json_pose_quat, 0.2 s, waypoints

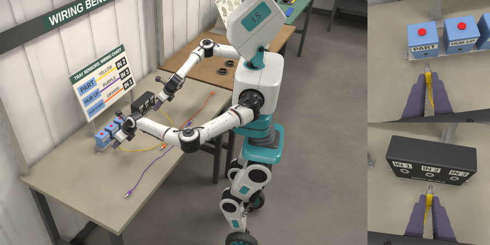R 589 -18 913, 50 -12 -86, -23 -97 0, 13. L 678 342 913, 53 -12 -84, -23 -97 0, 13. Base. Camera -19 1506 2106, 22 -75 -62, -96 -28 0
{"right": {"position": [0.589, -0.018, 0.913], "rotation": [0.031, 0.957, -0.113, 0.265], "gripper": 0.013}, "left": {"position": [0.678, 0.342, 0.913], "rotation": [0.033, 0.952, -0.110, 0.285], "gripper": 0.013}, "base": [0.000, 0.000, 0.000]}

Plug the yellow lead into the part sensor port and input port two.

{"right": {"position": [0.615, -0.019, 0.914], "rotation": [0.033, 0.957, -0.121, 0.262], "gripper": 0.000}, "left": {"position": [0.701, 0.336, 0.914], "rotation": [0.030, 0.952, -0.107, 0.285], "gripper": 0.000}}
